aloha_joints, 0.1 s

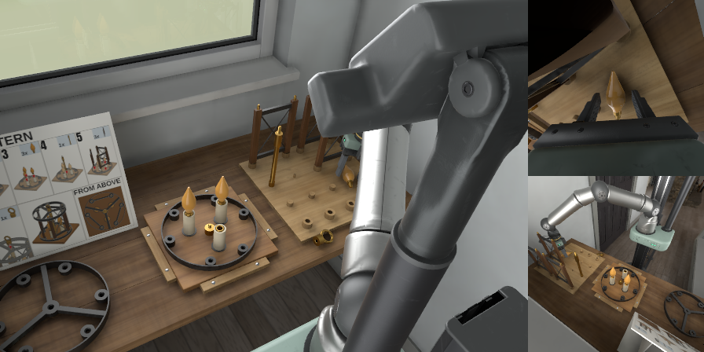R joints 41 67 -6 57 15 67 -21, 529 -424 796, -3 22 -98, -50 -85 -17, 56. Torso joints 520. Camera -203 416 1719, 60 -44 -67, -51 -85 10
[0.712, 1.174, -0.107, 0.991, 0.257, 1.168, -0.360, 0.51, 0.520]

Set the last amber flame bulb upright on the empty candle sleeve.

[0.712, 1.174, -0.107, 0.991, 0.257, 1.168, -0.359, 0.22, 0.520]
